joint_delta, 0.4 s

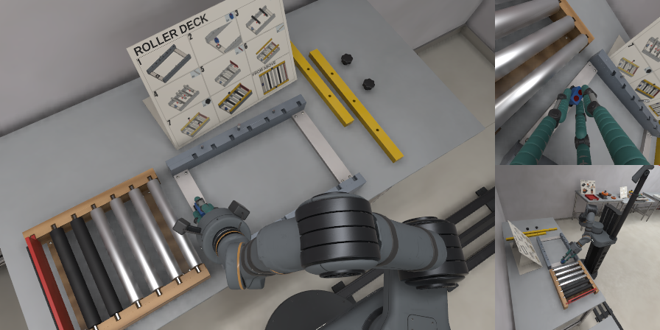R joints 39 -103 41 123 94 -42 75, 512 186 903, 65 1 -76, 76 2 65, 26. Torso joints 767. Base. Camera 252 252 1783, 32 -23 -92, -49 -87 5

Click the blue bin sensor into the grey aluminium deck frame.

R506496520490485500516490 B500500500
